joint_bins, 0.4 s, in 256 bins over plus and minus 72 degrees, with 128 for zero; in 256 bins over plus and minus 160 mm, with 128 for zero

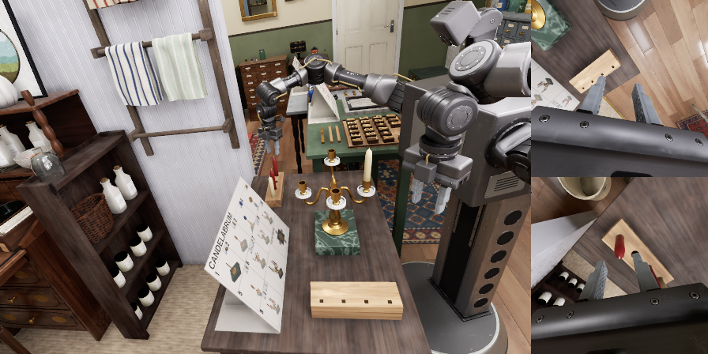R joints 118 49 -135 76 -72 23 71, 552 -524 177, 0 0 -100, -67 74 -1, 40. L joints 153 42 -116 138 -66 44 -152, 339 259 361, -1 -3 -100, -40 92 -2, 41. Torso joints 659. Base. Camera 718 703 780, -8 -86 -51, -97 18 -15

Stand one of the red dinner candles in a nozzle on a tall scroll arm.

118 130 135 127 130 122 128 93 128 128 128 128 128 128 128 95 127 128 128 128
